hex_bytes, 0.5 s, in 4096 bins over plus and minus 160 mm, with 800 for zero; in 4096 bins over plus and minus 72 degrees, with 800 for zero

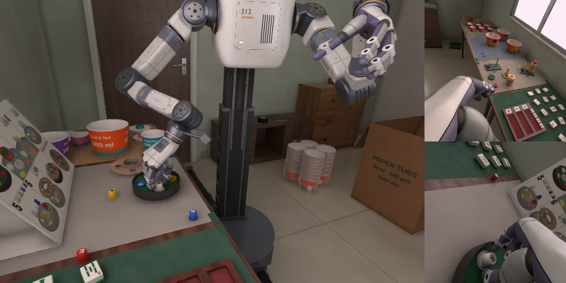R -152 390 642, -13 98 12, -67 0 -74, 17, tips 15 24 124, 16 69 125, 6 44 68, -10 42 61, -22 40 56. L 242 16 488, -71 67 -20, -32 -5 95, 96, tips 15 12 123, 21 -106 124, 4 -106 125, -13 -107 122, -28 -104 102. Base. Camera 1200, 1 36 93, 100 -3 0

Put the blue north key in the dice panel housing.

8F17EB6C48047FF816CF08008008008008008008007FE82C80180181E7FC7FF814800800800800800800000800800800800800800800800800800800800800800800800800800
